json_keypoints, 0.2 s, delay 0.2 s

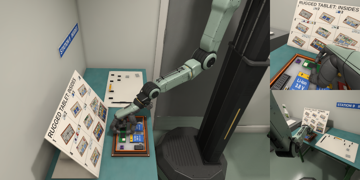R 551 294 10, 7 45 -89, 100 -3 6, 11, tips 24 35 128, 25 77 131, 8 54 76, -14 52 67. Camera 526 906 761, -4 -79 -61, -100 3 3
{"arm": {"points": [543.4, 240.7, 117.1, 535.7, 294.9, 9.2, 566.9, 293.9, 11.0], "thumb": [23.7, 34.9, 128.4], "index": [24.7, 76.6, 130.8], "middle": [8.3, 53.9, 75.8], "ring": [-13.5, 52.2, 66.9]}}

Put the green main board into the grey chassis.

{"arm": {"points": [542.6, 240.8, 120.3, 535.5, 295.0, 12.4, 565.4, 294.0, 14.1], "thumb": [21.8, 36.3, 128.8], "index": [23.7, 73.4, 130.8], "middle": [8.3, 52.9, 89.8], "ring": [-13.6, 48.2, 79.9]}}
